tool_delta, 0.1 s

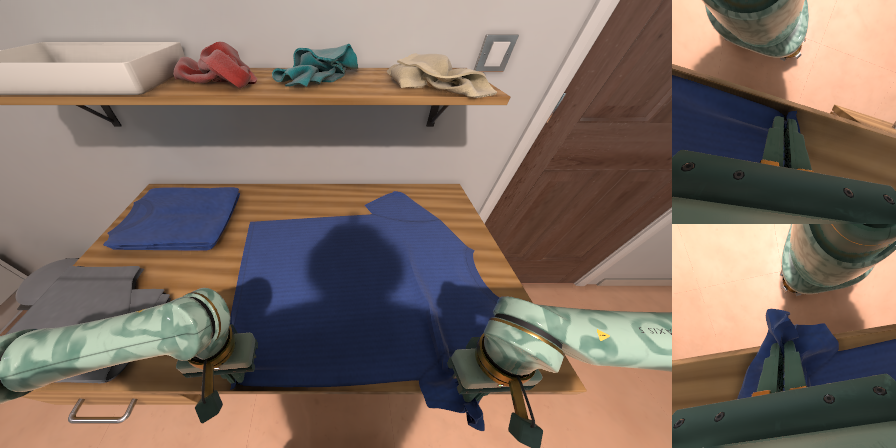R 243 521 95, 1 99 -13, -100 0 -4, 4. L -194 539 128, 1 100 -7, -100 0 -9, 4. Base. Head 0 45. Camera 1331, 0 70 71, 100 0 0

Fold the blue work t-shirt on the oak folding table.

R484500482500498501497 L491500493500501500499 B500500500
